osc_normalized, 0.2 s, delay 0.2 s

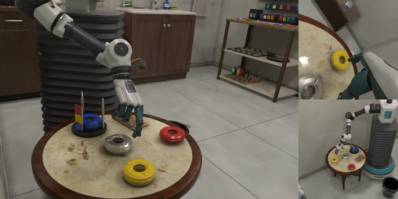R 281 -589 646, -25 -5 -97, 72 -68 -14, 96, tips 15 -12 123, 24 106 124, 6 106 125, -10 40 66, -21 39 60. Base. Camera 374 -1310 1030, -3 92 -38, 100 6 6

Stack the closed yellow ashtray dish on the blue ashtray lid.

[0.119, -0.144, -0.173, -0.001, 0.011, 0.107, -1.00, 0.000, 0.000, 0.000, 0.000, 0.000, 0.000, 0.000, 0.000, 0.000, 0.000, 0.000, 0.000, 0.000, 0.000, 0.000, 0.000, 0.000, 0.000]
